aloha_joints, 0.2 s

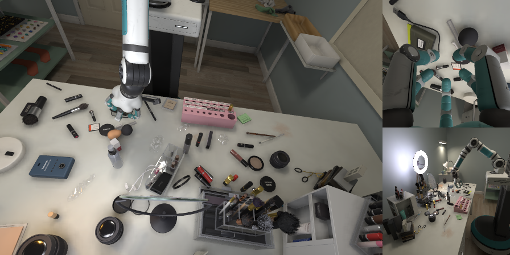R joints -4 44 104 -24 50 69, 522 -46 120, -23 -33 -91, 70 -71 8, 47, tips 0 -32 146, 31 -10 146, 19 26 147, -19 26 147, -31 -10 147. Torso joints 720. Base. Camera 973 160 661, -60 9 -80, -4 99 14
[-0.069, 0.767, 1.818, -0.423, 0.871, 1.199, 0.30, 0.000, -0.032, 0.146, 0.031, -0.010, 0.146, 0.019, 0.026, 0.147, -0.019, 0.026, 0.147, -0.031, -0.010, 0.147, 0.720, 0.000, 0.000, 0.000]

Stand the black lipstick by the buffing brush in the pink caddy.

[0.086, 0.784, 1.817, -0.347, 0.795, 1.381, 0.30, 0.000, -0.032, 0.146, 0.031, -0.010, 0.146, 0.019, 0.025, 0.147, -0.019, 0.026, 0.147, -0.031, -0.010, 0.147, 0.720, 0.000, 0.000, 0.000]
